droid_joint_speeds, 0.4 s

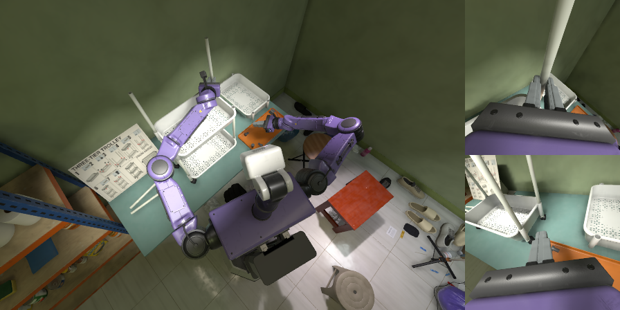R joints 121 71 25 104 35 -22 58, 557 -292 195, 63 63 -45, 71 -70 0, 0. L joints 108 8 82 68 -113 -43 -111, 714 -109 496, 82 -45 -34, -48 -88 0, 13. Torso joints 826. Base. Camera -36 136 1259, 40 -18 -90, -45 -89 -2

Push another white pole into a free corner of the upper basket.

[0.00, 0.00, 0.00, 0.00, 0.00, 0.00, 0.00, 1.00, -0.05, 0.02, 0.01, 0.03, -0.09, 0.01, 0.05, 1.00, -0.001, 0.000, 0.000, 0.000]
